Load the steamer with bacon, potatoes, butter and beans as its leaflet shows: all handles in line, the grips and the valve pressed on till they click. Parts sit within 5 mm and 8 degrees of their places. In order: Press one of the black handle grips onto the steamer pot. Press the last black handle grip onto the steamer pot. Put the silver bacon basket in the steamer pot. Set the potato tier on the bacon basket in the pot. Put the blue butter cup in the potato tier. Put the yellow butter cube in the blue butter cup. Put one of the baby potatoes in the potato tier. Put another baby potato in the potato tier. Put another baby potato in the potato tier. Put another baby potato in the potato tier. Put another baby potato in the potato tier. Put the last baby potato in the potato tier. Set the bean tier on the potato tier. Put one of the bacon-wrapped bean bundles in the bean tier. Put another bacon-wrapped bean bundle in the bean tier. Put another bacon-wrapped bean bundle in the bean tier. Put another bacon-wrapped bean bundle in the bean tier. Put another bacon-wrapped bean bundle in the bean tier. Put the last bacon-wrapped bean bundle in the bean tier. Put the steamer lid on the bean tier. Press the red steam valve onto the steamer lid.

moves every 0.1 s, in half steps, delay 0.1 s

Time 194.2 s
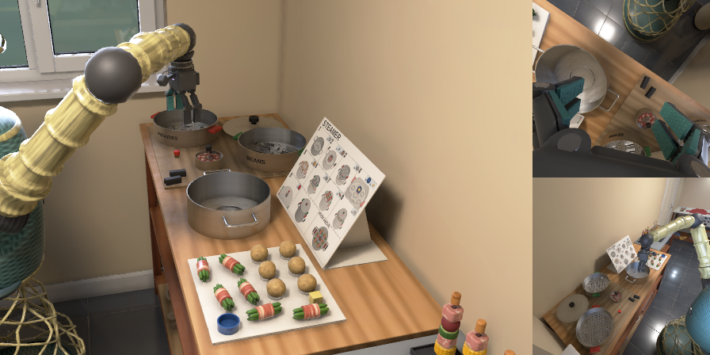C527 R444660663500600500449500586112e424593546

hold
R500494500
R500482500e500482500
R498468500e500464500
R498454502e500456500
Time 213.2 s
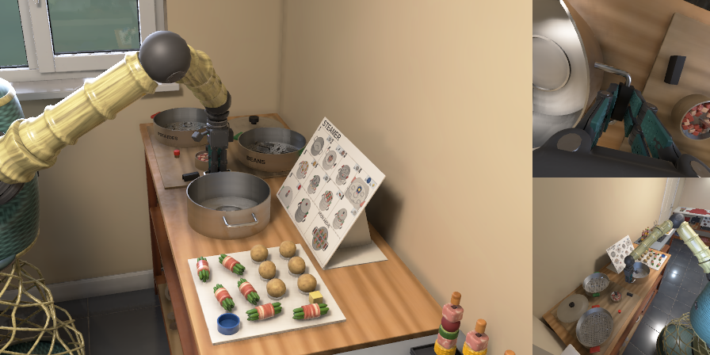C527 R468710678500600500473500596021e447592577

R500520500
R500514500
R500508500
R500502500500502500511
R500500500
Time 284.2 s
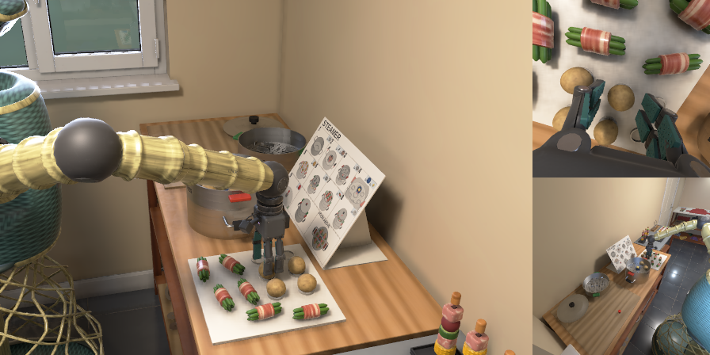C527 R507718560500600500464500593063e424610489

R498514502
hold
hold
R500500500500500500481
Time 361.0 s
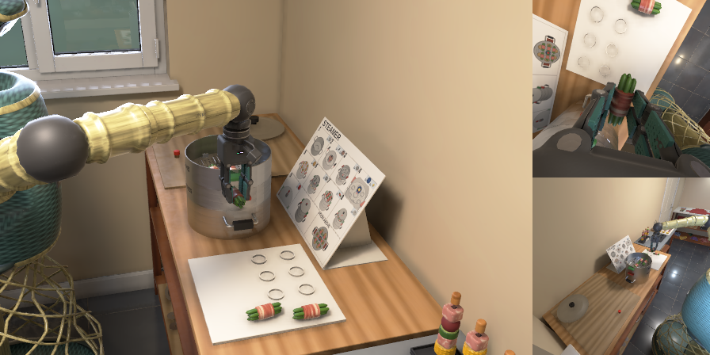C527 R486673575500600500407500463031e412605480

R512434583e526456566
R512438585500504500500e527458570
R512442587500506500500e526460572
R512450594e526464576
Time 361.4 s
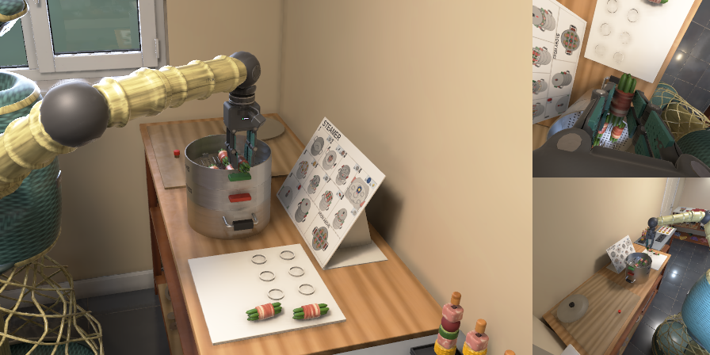C527 R489658594499600500406499467031e418595495

R513458598502504498500e529470580
R513478599502506498500e532478583
R514506597500506500500e536488582
R512540585500504500500e537504570
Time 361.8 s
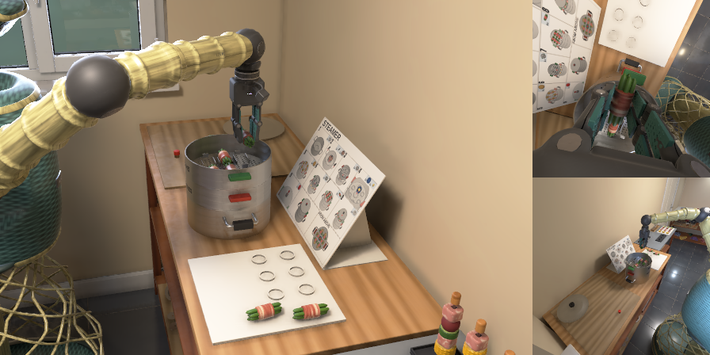C527 R492651615500600500404500471031e424588513

R510572565502504500500e537518549
R506590540e533526530
R502594520e528530515
R500580510e522526506
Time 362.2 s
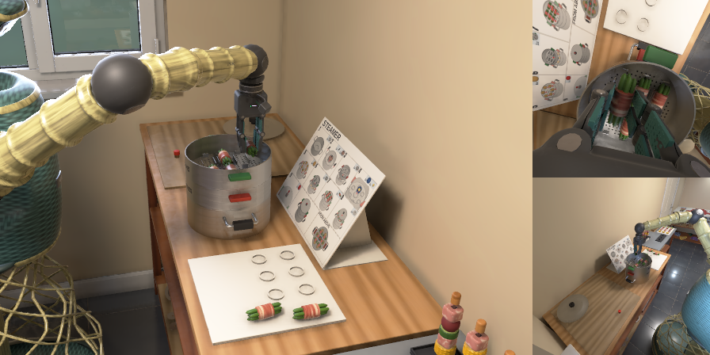C527 R494667627500600500404500473031e432591525

R499556504e515520501
R498530500e508510500
R500514498e504506499
R500504500e502502500
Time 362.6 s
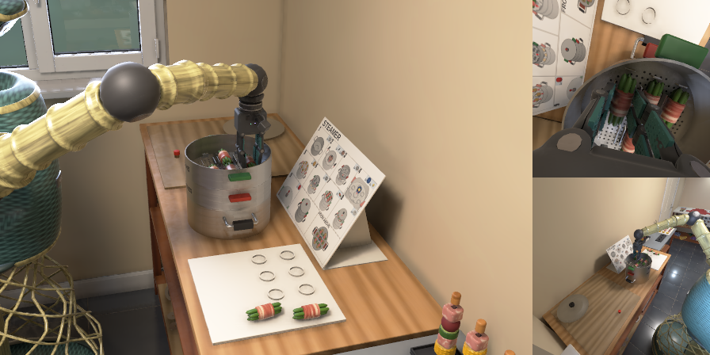C527 R494678628500600500404500473031e436595526

R500502500e500502500
hold
hold
hold
hold
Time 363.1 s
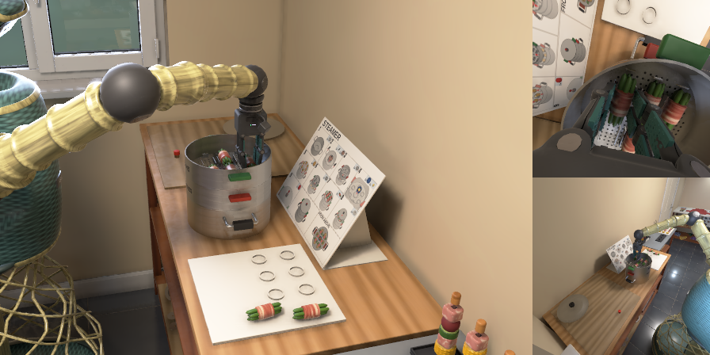C527 R494679628500600500404500473031e436596526

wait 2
R498508500498502500500
R496518501
R496520501
R498516500
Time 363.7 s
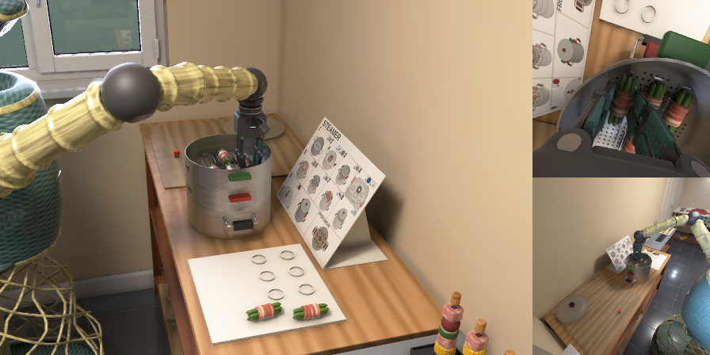C527 R494681628500600499404500474031e436596527

R500508500
hold
hold
hold
R498500500500500500506
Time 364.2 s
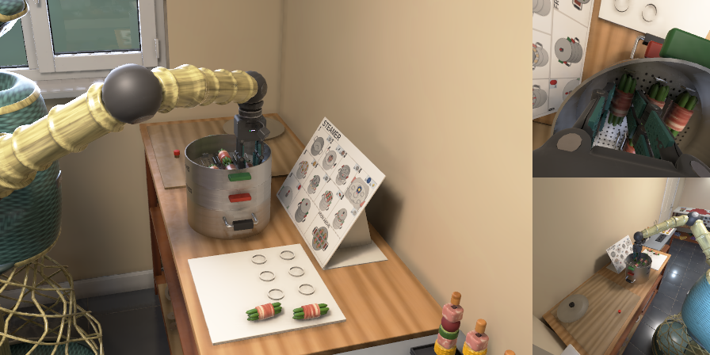C527 R494683628500600500404500474031e437596527

hold
hold
hold
R500488502
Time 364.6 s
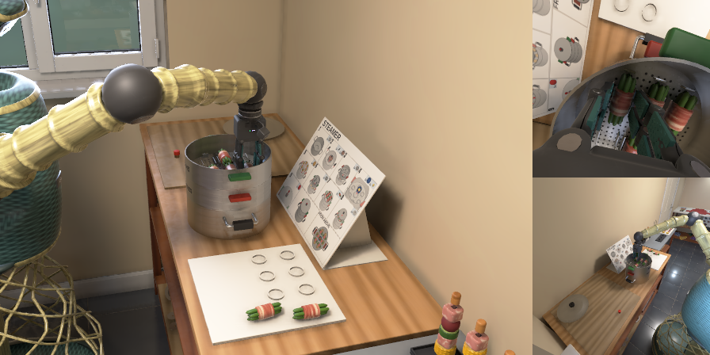C527 R494683628500600500404500474037e437596527

R500470502e495494495
R501446496500502500500e488486490
R501424484500506500500e476474485
R504422460500514500500e467472470
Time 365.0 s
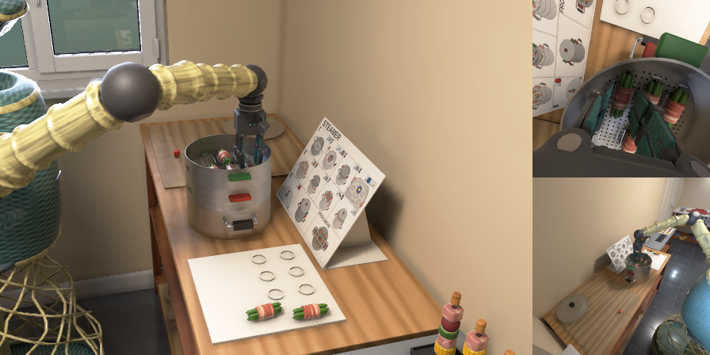C527 R494677628500600500403500474037e435595526

R506440431500526500500e463478451
R510470410500534500511e462488438
R512496401500538500500e465498434
R512514401500538500500e468506435
